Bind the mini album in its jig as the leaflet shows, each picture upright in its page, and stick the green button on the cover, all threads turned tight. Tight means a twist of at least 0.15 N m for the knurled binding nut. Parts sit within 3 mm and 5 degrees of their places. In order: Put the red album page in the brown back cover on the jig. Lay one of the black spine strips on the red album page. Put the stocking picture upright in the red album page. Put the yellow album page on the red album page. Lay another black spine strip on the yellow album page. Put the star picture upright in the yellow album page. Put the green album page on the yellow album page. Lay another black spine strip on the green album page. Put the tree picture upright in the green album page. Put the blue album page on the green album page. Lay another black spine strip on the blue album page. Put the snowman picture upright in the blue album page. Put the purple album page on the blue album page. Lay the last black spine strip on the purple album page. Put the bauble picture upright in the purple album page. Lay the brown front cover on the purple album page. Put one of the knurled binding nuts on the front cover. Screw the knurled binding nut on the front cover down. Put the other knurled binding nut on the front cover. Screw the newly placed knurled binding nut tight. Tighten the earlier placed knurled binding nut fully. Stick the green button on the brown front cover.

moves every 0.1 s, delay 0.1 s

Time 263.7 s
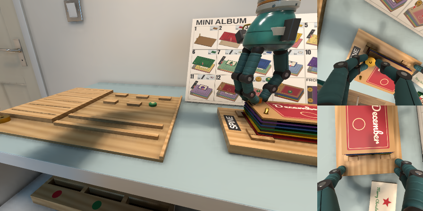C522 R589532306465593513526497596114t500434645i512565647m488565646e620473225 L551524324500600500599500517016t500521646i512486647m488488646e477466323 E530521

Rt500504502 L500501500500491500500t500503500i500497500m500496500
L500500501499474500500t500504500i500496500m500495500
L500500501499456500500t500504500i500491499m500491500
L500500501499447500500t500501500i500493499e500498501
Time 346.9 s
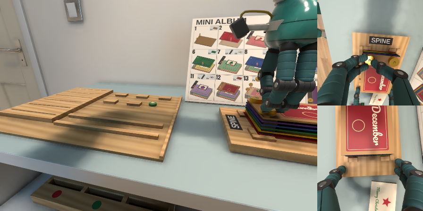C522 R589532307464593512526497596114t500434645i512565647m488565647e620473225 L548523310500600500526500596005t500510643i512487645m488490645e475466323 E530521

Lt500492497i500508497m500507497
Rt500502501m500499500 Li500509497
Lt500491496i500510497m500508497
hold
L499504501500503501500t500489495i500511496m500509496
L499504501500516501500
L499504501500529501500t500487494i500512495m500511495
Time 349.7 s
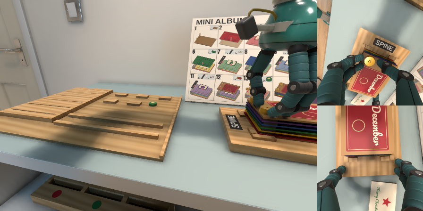C522 R589532307465593513526497596114t500434645i512565647m488565647e620473225 L548523310500600500492500600028t500523645i512478646m488478647e475467323 E530521

Lt500495500i500504500m500505500
Rm500499500 Lt500495500i500504500m500505500
Lt500498500i500504500m500505500
Lt500501500i500499500m500505500
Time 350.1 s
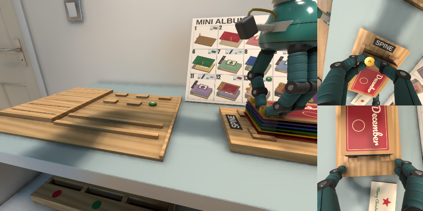C522 R589532307464593512526497596114t500434645i512565647m488566647e620473225 L548523310500600500492500600018t500518646i512483646m488484647e475467323 E530521

Lt500491497i500505498m500506498
Rt500503501 Lt500482493i500512496m500511495
Lt500482492i500513495m500512494
L500501500499502500500t500485493i500511496m500511495
L501501500500516500500t500484493i500511496m500512495
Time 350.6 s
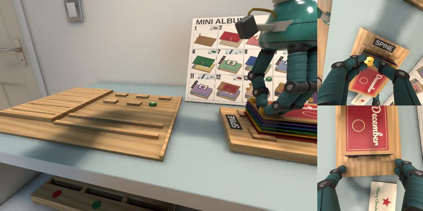C522 R589532307464593512526497596114t500434645i512565647m488565647e620473225 L548523310500600500492500600013t500515645i512485646m488487646e475467323 E530521

L501501500500529500500i500512496e501497500
L501501499500524500500t500483492i500514495m500514494
L500503500500513501500t500491497i500509497m500508497
L499503500500506501500t500491496
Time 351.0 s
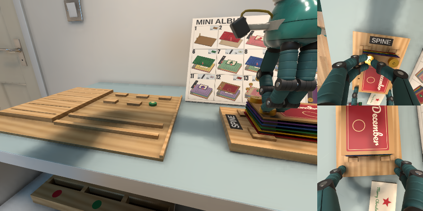C522 R589532307464593512526497597113t500434646i512565647m488565647e620473225 L548522310500600500522500597005t500510643i512486646m488490645e475465323 E530521

Lt500490496i500511496m500509496
L499504500t500489495
Li500512495m500510495
Lt500487494m500511495
Rt500502501
Lt500486493i500514494m500512494
hold
L499504500500508500500t500485492i500515494m500513494
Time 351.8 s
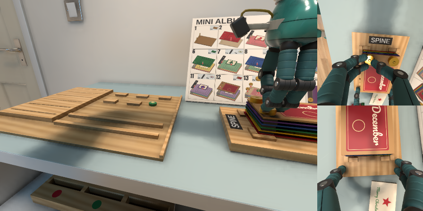C522 R589532307464593512526497597113t500434646i512565647m488565647e620473225 L548522310500600500525500597005t500510643i512486646m488490646e475465323 E530521

Rt500502500 L499504500500516500500
L499504500500516501500
L499504501500511501500
L498504501499506501500
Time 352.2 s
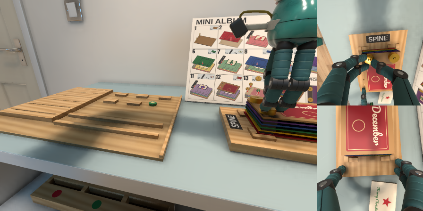C522 R589532307464593512526497596113t500434645i512565647m488565647e620473225 L549522310501600501543499590004t500510643i512485646m488491646e476466323 E530521

L498504501499503501500
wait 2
Lt500486493i500515494m500511494
L498504501500499500500t500495498i500507497m500503497
L497504501500497500500t500508502i500497500m500492500
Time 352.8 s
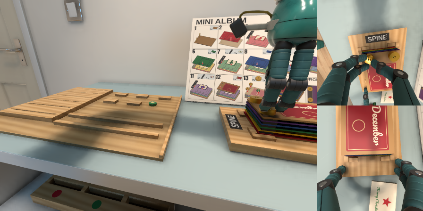C522 R589532307464593512526497596113t500434645i512565647m488565647e620473225 L549522310501600500545500589004t500510643i512485646m488491646e475466323 E530521

L498504501499492501500t500514503i500492501m500486501
L498504501499479501500t500515503i500491501m500485502
L499504502499468501500t500515503m500492501
L500501501499477500500i500498500
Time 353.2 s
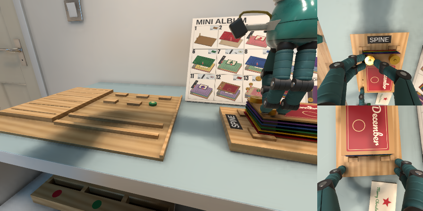C522 R589532307464593512526497596114t500434645i512565647m488565646e620473225 L548523310500600500523500597027t500522645i512478646m488479646e475467324 E530521

Rt500502501 L500500500500491500500t500501500
Lt500498500
Lt500497500
Rt500502501
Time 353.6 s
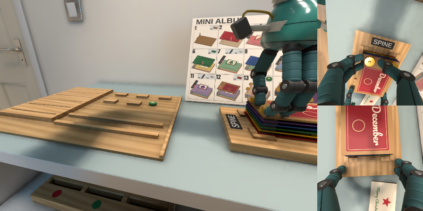C522 R589532307464593512526497596114t500434645i512565647m488565647e620472225 L548523310500600500509500600031t500525646i512477646m488478646e475467323 E530521

L501501500
L501502500
hold
hold
hold
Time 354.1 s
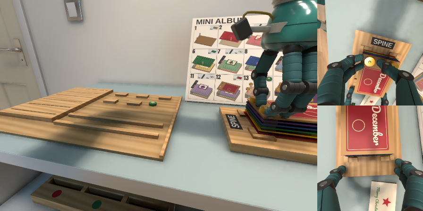C522 R589532307464593512526497597114t500434646i512565647m488565647e620472225 L548523310500600500509500600029t500524646i512477646m488478646e475467323 E530521

hold
Lt500495500i500505500m500504500
hold
Lt500495500m500504500
Lt500495500i500505500m500504500
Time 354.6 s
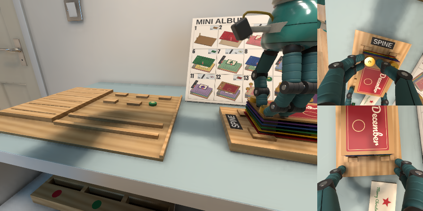C522 R589532307464593512526497597114t500434646i512565647m488565647e620473225 L548523310500600500509500600022t500520646i512481646m488481646e475467323 E530521

Lt500495500i500505500m500504500
Lt500495500i500505500m500504500
Lt500500499i500505500m500505500
Lt500501500i500500499m500505500
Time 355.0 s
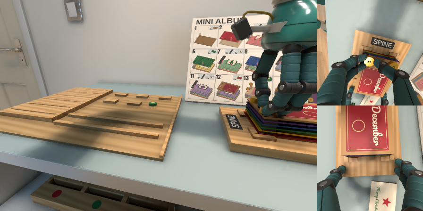C522 R589532307464593512526497597114t500434646i512565647m488565647e620472225 L548523310500600500509500600014t500516646i512485647m488484646e475467323 E530521

Li500499500m500505500
Lt500499500i500501500m500501500
Lt500491497i500508498m500506498
Lt500497499i500502500m500503499
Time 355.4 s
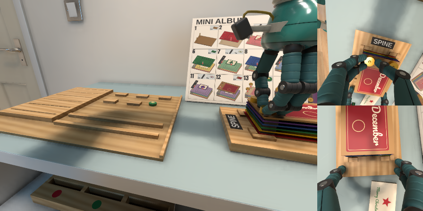C522 R589532307464593512526497596114t500434646i512565647m488565647e620473225 L548523310500600500509500600017t500519646i512484647m488485648e475467323 E530521

Lt500493499i500506500m500507499
hold
Lt500497499i500503499m500503499
Rt500501500 Lt500491497i500507497m500507497
Lt500486494i500511495m500512495
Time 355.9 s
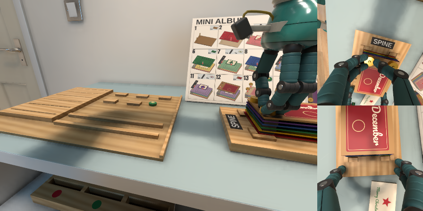C522 R589532307464593512526497597114t500434646i512565647m488565647e620473225 L548523310500600500509500600010t500515646i512488647m488489647e475467323 E530521

Lt500487495i500510496m500511496
L500501500500502500500t500487495
L500501500500506500500i500511496
L500501500500511500500t500485494i500512495m500513495
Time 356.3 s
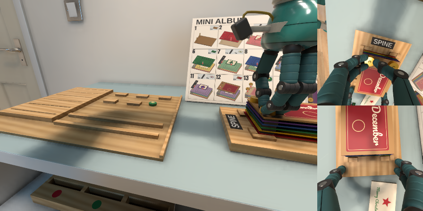C522 R589532307464593512526497596114t500433645i512565647m488565647e620473225 L548523310500600500511500599010t500515646i512487647m488489647e475467323 E530521

Rt500502501 L500501500500517500500t500483492i500514494m500514494
L500502500500520500500t500482492e500497500
L500502500500516501500
L499502500500510501500t500484493i500516494
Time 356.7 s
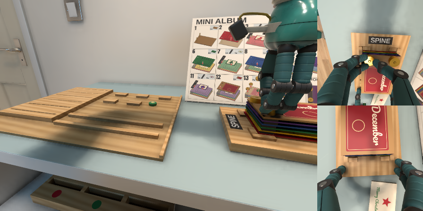C522 R589532307464593512526497596114t500433646i512565647m488565647e620472225 L548523310501600500534500594009t500514645i512486647m488490647e475466323 E530521

hold
hold
Li500514494
hold
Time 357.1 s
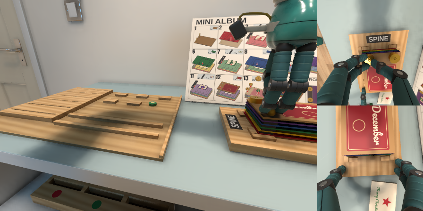C522 R589532307464593512526497596113t500434646i512565647m488565647e620473225 L549522310501600500539499592004t500509643i512486648m488491647e475465323 E530521

hold
Lt500490496
L498506500500499501500t500497499i500508496m500504497
L498506501500496501500t500508501i500498498m500492499
L498506501499491501500t500513502i500492499m500486500
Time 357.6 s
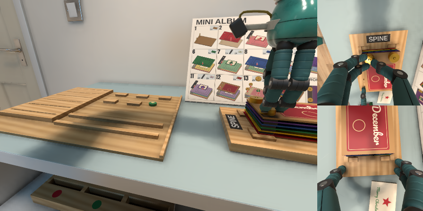C522 R589532307464593512526497596113t500434646i512565647m488565647e620473225 L549522310501600501538499592004t500510643i512486647m488492646e475465323 E530521

L498506501499473501500t500515503i500491500m500485501
Rt500501500 L498505502499455501500t500516504i500492501m500491501
L498505502498448501500t500515504i500497500
L500500501499447500500t500504501i500499500e500498500
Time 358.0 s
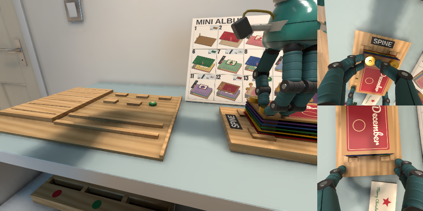C522 R589532307464593512526497596114t500434646i512565647m488565647e620473225 L548523310500600500492500600030t500525646i512477646m488478646e475467324 E530521

L500500500499446500500t500499500
L500500500499446500500t500497499
L501500500499447500500t500497499
L501500500499447500500e500497500
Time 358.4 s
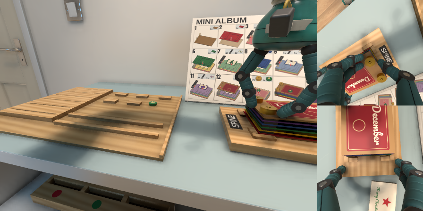C522 R589532307464593512526497596114t500434645i512565647m488565647e620472225 L548523310500600500429500570031t500526646i512477646m488477647e475466324 E530521

L500500500499447500500
Rt500502501 L500499500499450500500
L500500500500469500500
L501501500500489500500
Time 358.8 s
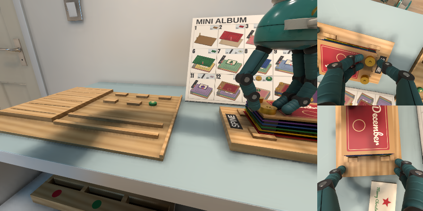C522 R589532307465593512526497597114t500433645i512565647m488565647e620472225 L548523310500600500400500494030t500524645i512477646m488477647e475466324 E530521

hold
hold
L500500500500500499500
L499500500500500497500
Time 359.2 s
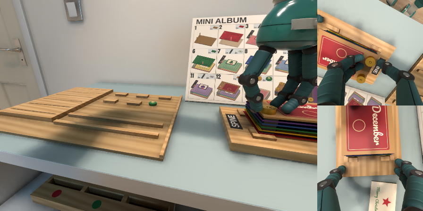C522 R589532307464593512526497597114t500434646i512565647m488565647e620472225 L548523310500600500401500490030t500524645i512477646m488477647e475466324 E530521

L499501501500500495500
L499502501501500493500
L498502501501500493500
L499501500501500493500
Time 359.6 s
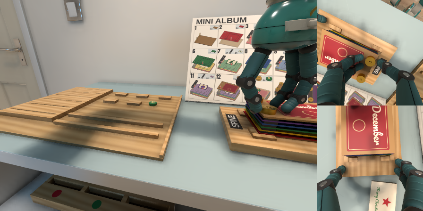C522 R589532307464593512526497597114t500434646i512565647m488565647e620472225 L548523310508600501401509489030t500524645i512477646m488477647e470467326 E530521

L499501500501500494500
L500501500500500496500
hold
L500500500
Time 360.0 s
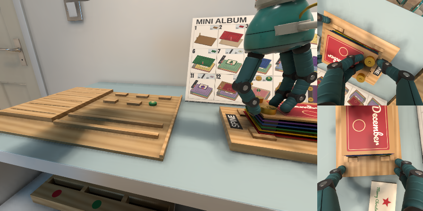C522 R589532307464593512526497597114t500434646i512565647m488565647e620472225 L547524310516599502402516489030t500524645i512477646m488477647e466468326 E530521

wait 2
L500501500t500497500i500504500m500504500
L501502500t500496500m500505500
Lt500496500i500504500m500505500
Lt500496500i500504500m500505500
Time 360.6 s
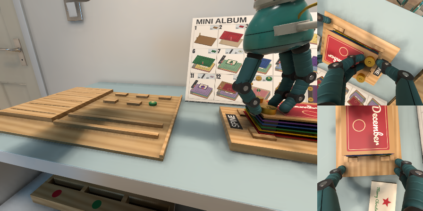C522 R589532307464593512526497597114t500434646i512565647m488565647e620472225 L547524310516599502402516489024t500521645i512480646m488481647e466468326 E530521

Lt500496500i500504500m500505500
Lt500496500i500504500m500505500
Rt500502500 Lt500496500i500505500m500506500
L500501501500501500500t500495500i500505500m500506499
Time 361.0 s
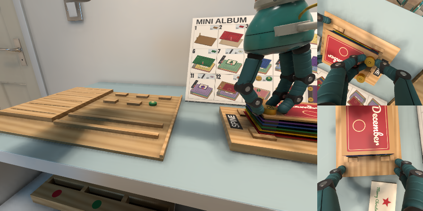C522 R589532307464593512526497597114t500434646i512565647m488565647e620472225 L547524310516599502402516490017t500518645i512483647m488485647e466468326 E530521

Rt500502500 L500502501500506500500i500505500m500507499
L500503501500511500500t500495500i500505500m500507499
L500503501500513500500t500496499i500503499m500504499
Rt500502501 L500503501500513501500t500489495i500509496m500510496
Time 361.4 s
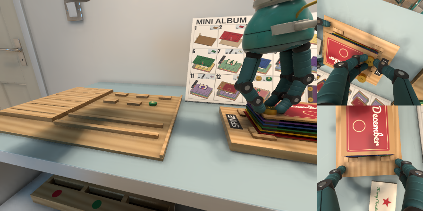C522 R589532307465593512526497596114t500434645i512565647m488565646e620473225 L547523310516599500401516501009t500515646i512487647m488489647e466469327 E530521

L500503500500508501500t500482491i500515493m500515493
L501503500t500481491i500516493m500517493
Lm500516493
Rt500503501
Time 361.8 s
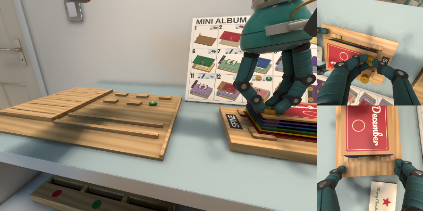C522 R589532307465593512526497597114t500434645i512565647m488565647e620472225 L547523310516599498402516510007t500513645i512488647m488490647e466469327 E530521

hold
hold
L501503500500507500500t500479489i500518492m500518491e500498500
L501504501500514500500t500478489
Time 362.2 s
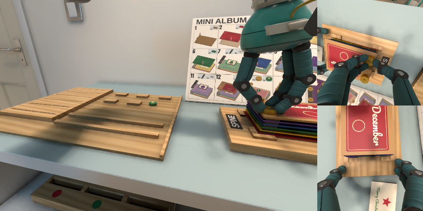C521 R585527308464593512526497597114t500434645i512565647m488565646e616468227 L544518312516599498402516514009t500514645i512487647m488490647e462463328 E530521

L501505500500516501500
L500505500500516501500m500518492
Rt500502501 L500505500500510501500
L500505500500504501500
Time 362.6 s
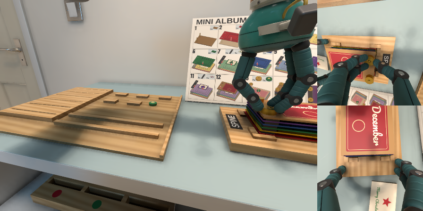C521 R585527308464593512526497597113t500434645i512565647m488565646e616468227 L544518312516599495407517532010t500515646i512487646m488490647e462463328 E530521

hold
hold
L501506500500507501500t500472485i500521491m500521490
L501506500501514501500t500471484i500522490m500522489
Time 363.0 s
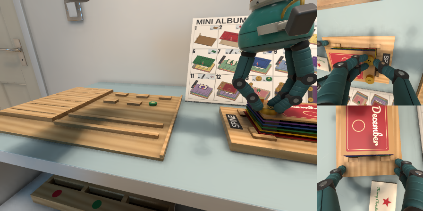C521 R585527308464593512526497597113t500434646i512565647m488565647e616468227 L544518312516599494407517534010t500515646i512487646m488490647e462464328 E530521

L501506500501517501500
L501506500500516501500
L500506500500511501500
L500506499
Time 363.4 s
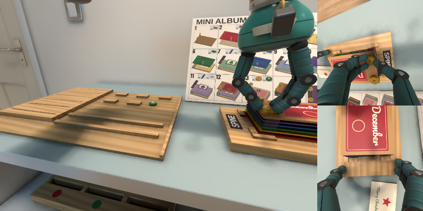C521 R585527308464593512526497597113t500434646i512565647m488565647e616468227 L544518312514599491417517553010t500515646i512487646m488490647e462464328 E530521

hold
hold
hold
Rt500501501 L500506499500508502500
L500506500501514502500
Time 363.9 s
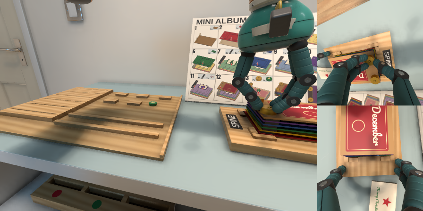C521 R585527308464593512526497597113t500434646i512565647m488565647e616468227 L544518312514599491419517556010t500515646i512487646m488490647e463464328 E530521

L500506499501517501500
L500506499501517501500
Rt500501500 L500506500500517501500
L501507499500516501500t500479489i500522490
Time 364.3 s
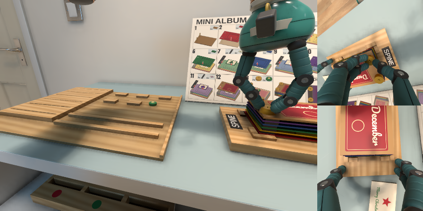C522 R589532307464593512526497597114t500434646i512565647m488565647e620472225 L548523311512599489432516571003t500509643i512487647m488491647e467469326 E530521

L501508498500511501500
Rt500501500
L501508497
hold
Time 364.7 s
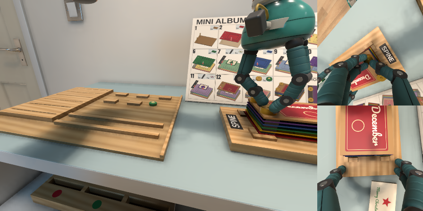C521 R585527308464593512526497597114t500434646i512565647m488565647e616468227 L544518313509599489442515581003t500507641i512485648m488489648e465464327 E530521

hold
L501505497t500484492i500523489m500521489
L501502497498500500500t500496498i500511494m500508494
L500500497498496499500t500511503i500497498m500494498e496497501
L500499497499491499500t500516504i500492499m500489499
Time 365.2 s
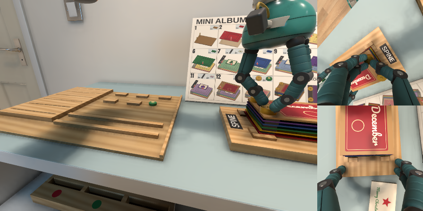C522 R589532307464593512526497597114t500433645i512565647m488565647e620472225 L548522311510599488441516579005t500510642i512486647m488489646e468468326 E530521

L500500498499487499500t500517504i500490500m500487500
L500500500499483498500t500512502i500493500m500491500
L499500500499481498500t500503501i500498500m500497500
L500500500498481499500t500499500
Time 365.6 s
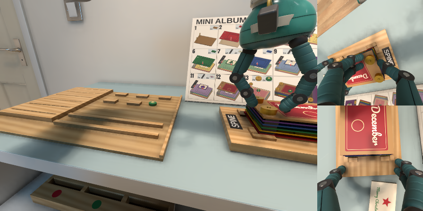C522 R589532307465593512526497596114t500433645i512565647m488565647e620472225 L547522310514598490424517563032t500526646i512477646m488477646e466468327 E530521

L500501499498481499500
L500501499499481499500
L500500499499482499500
L500500500499482499500
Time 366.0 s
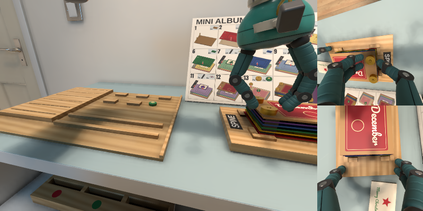C522 R589532307465593512526497597114t500433645i512565647m488565647e620472225 L547522310518598493410519538030t500524646i512478647m488477646e464469327 E530521

L499501500499481499500
L500501500499481499500
Rt500502501 L500501499499481499500e497497500
L500501499499482499500
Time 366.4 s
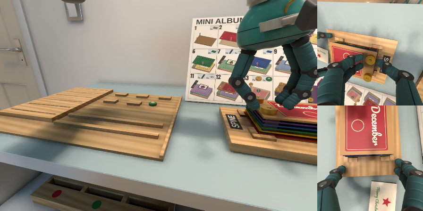C522 R589532307464593512526497597114t500433645i512565647m488565647e620472225 L547522310521598497403521514030t500524646i512478647m488477646e463469327 E530521

L500501499499485499500
L500502499499488499500
hold
Rt500502500 L500500500500498500500
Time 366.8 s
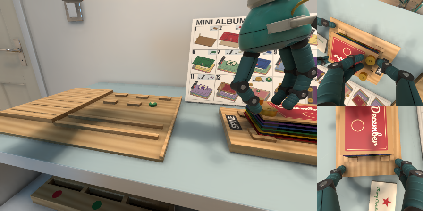C522 R589532307464593512526497596114t500433646i512565647m488565647e619473225 L547522309523597501403523493030t500524646i512478647m488477646e462468327 E530521

hold
hold
L500503501
L500505501
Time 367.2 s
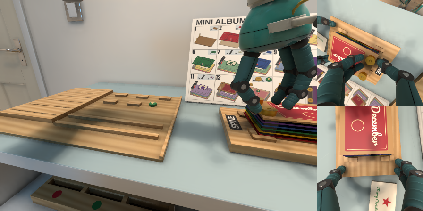C522 R589532307465593513526497596114t500433645i512565647m488565647e620473225 L547523310522597501403522493030t500524646i512478647m488477646e462469327 E530521

L500507501
Rt500503501 L500506500
L500504500
hold
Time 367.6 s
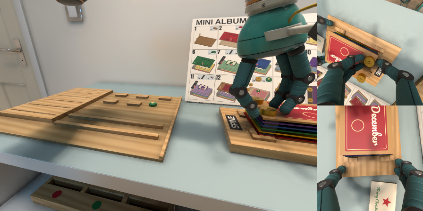C522 R589532307465593512526497596114t500433645i512565647m488565647e620473225 L547525310522597501403522493030t500524646i512478647m488477646e462470327 E530521

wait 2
Lt500495500i500505500m500505500
Rm500501500
Lt500495500i500505500m500505500
Lt500495500i500505500m500505500
